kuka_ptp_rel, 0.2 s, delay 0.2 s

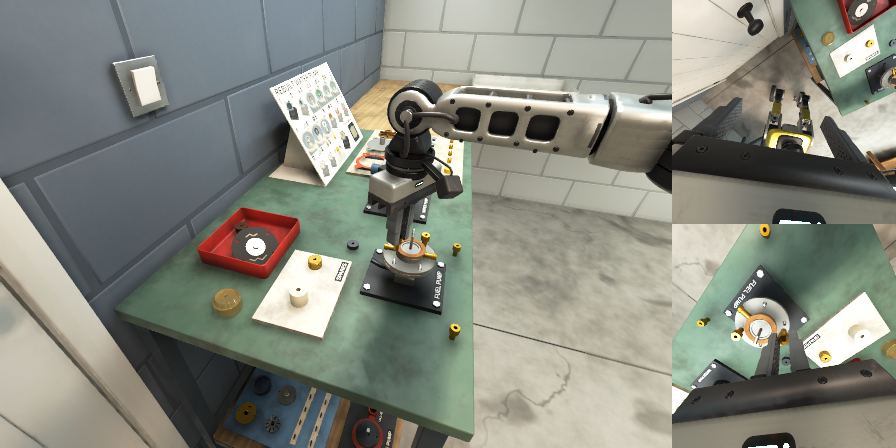R joints 99 60 -99 98 -86 89 -157, 455 -310 133, 0 0 -100, -25 97 0, 14. L joints 157 22 -124 77 -33 104 -136, 380 136 457, 0 0 -100, 0 -100 0, 110. Torso joints 431. Base. Head -25 36. Camera 119 -37 460, 73 -34 -59, -42 -91 0

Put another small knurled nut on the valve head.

R: PTP_REL {A1 -0.10, A2 -0.05, A3 -0.05, A4 -0.11, A5 -0.05, A6 -0.13, A7 -0.06}
R: GRIP(9.8)
